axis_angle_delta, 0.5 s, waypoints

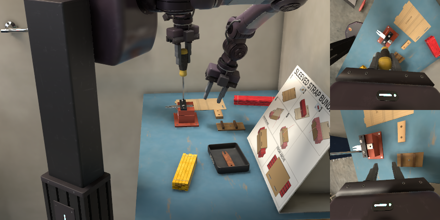R 463 -130 119, -1 37 -93, 53 -78 -32, 40. L 446 -18 245, 0 0 -100, 92 -40 0, 29. Base. Camera -843 -795 707, 76 51 -40, 55 -84 -2

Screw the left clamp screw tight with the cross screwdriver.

right position: 0.1 0.0 -0.1; rotation: 0.51 0.86 0.01 0.1
left position: 1.6 1.0 0.0; rotation: 0.00 0.00 1.00 64.8; gripper: 0.0
base: 0.0 0.0 0.0
